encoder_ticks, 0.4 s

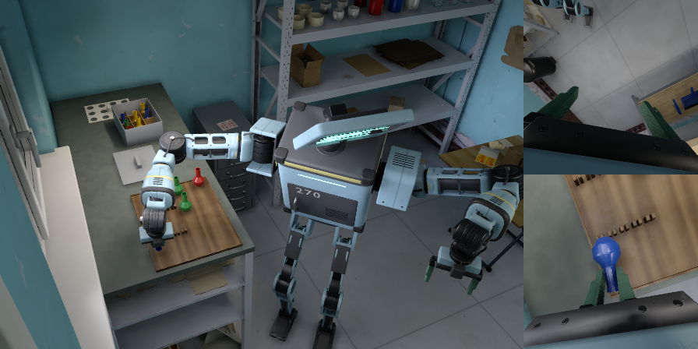R joints 123 69 -113 92 88 -96 -14, 431 -512 82, -28 -22 -94, -60 80 -1, 21. L joints 21 111 12 112 113 -90 25, 378 456 262, 0 0 -100, 0 100 0, 110. Torso joints 439. Base. Camera 1393 211 1376, -73 -25 -64, -35 93 3
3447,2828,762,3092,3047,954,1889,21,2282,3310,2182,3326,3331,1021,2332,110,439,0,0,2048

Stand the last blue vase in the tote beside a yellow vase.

3453,2960,807,3192,3054,1082,1839,0,2283,3310,2182,3327,3331,1021,2333,110,439,0,0,2048
